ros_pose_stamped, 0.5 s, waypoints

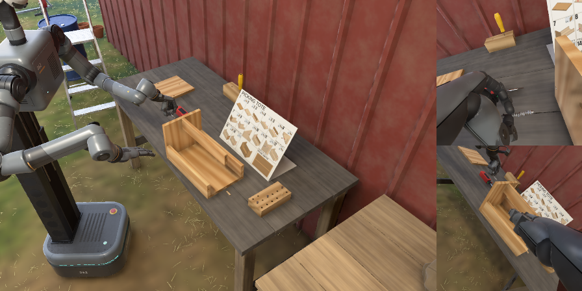R 484 -349 1086, 1 0 -100, 57 82 0, 28, tips 58 103 74, 33 143 97, 6 153 102, -22 144 97. L 584 197 949, 15 -21 -97, -56 -82 9, 0, tips 17 -36 108, 24 -52 109, 6 -44 68, -13 -41 61. Base. Camera 825 -1329 2048, 0 76 -66, 100 -2 -1
right_pose: {position: {x: 0.4839, y: -0.3490, z: 1.0855}, orientation: {x: 0.300, y: 0.954, z: 0.000, w: 0.003}}
right_gripper: {position: 0.0284}
right_thumb: {thumb_x: 0.0579, thumb_y: 0.1030, thumb_z: 0.0741}
right_index: {index_x: 0.0333, index_y: 0.1428, index_z: 0.0965}
right_middle: {middle_x: 0.0056, middle_y: 0.1529, middle_z: 0.1017}
right_ring: {ring_x: -0.0218, ring_y: 0.1438, ring_z: 0.0972}
left_pose: {position: {x: 0.5837, y: 0.1966, z: 0.9491}, orientation: {x: 0.949, y: -0.287, z: 0.103, w: 0.080}}
left_gripper: {position: 0.0000}
left_thumb: {thumb_x: 0.0169, thumb_y: -0.0355, thumb_z: 0.1079}
left_index: {index_x: 0.0243, index_y: -0.0516, index_z: 0.1094}
left_middle: {middle_x: 0.0056, middle_y: -0.0439, middle_z: 0.0681}
left_ring: {ring_x: -0.0133, ring_y: -0.0412, ring_z: 0.0609}
base: {forward: 0.0000, left: 0.0000, turn_left: 0.000}

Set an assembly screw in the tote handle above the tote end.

right_pose: {position: {x: 0.4836, y: -0.3492, z: 1.0856}, orientation: {x: 0.300, y: 0.954, z: 0.000, w: 0.004}}
right_gripper: {position: 0.0276}
right_thumb: {thumb_x: 0.0577, thumb_y: 0.1032, thumb_z: 0.0732}
right_index: {index_x: 0.0329, index_y: 0.1432, index_z: 0.0965}
right_ring: {ring_x: -0.0220, ring_y: 0.1439, ring_z: 0.0971}
left_pose: {position: {x: 0.6048, y: 0.1659, z: 0.9473}, orientation: {x: 0.943, y: -0.301, z: 0.112, w: 0.090}}
left_gripper: {position: 0.0001}
left_thumb: {thumb_x: 0.0179, thumb_y: -0.0394, thumb_z: 0.1059}
left_index: {index_x: 0.0243, index_y: -0.0484, index_z: 0.1075}
left_middle: {middle_x: 0.0056, middle_y: -0.0439, middle_z: 0.0683}
left_ring: {ring_x: -0.0133, ring_y: -0.0412, ring_z: 0.0610}
base: {forward: -0.0002, left: 0.0000, turn_left: 0.000}
